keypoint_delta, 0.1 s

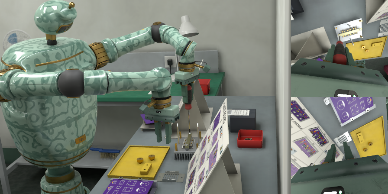R 15 580 1419, -1 100 0, -86 -1 50, 25. L 130 540 1736, -2 100 2, -64 0 -77, 29. Base. Camera 754, -2 29 96, 100 8 0

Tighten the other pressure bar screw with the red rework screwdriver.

R500500500500500500500500500 L500500500524500496476499499 B500500500
